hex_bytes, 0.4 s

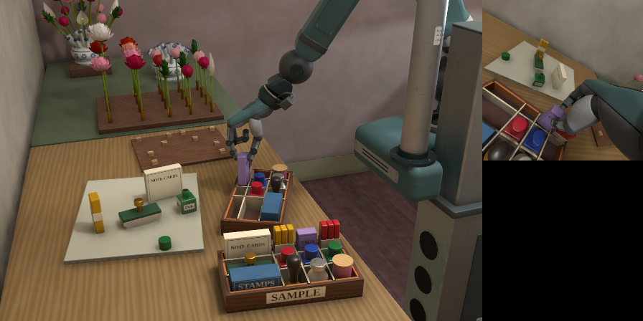R -6 528 1115, -2 99 -11, -98 0 19, 6, tips 16 33 124, 15 64 125, 7 45 64. Base. Camera 637, -1 44 90, 100 2 0

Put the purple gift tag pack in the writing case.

7F380487B800800800FFF8007F4803800800800800800800800800800
